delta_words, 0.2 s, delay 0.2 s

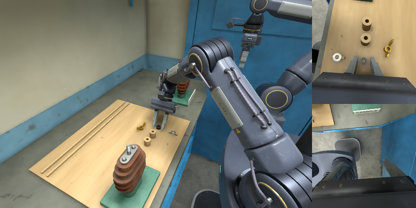R 394 246 724, 0 100 0, 42 0 91, 110. L 23 506 571, -22 86 -46, -90 0 43, 34. Base. Camera 534, 1 56 83, 100 -2 0

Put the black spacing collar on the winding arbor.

R right 0 tipaway 0 L down 1 near 1 tipaway 0 close 23 B500500500
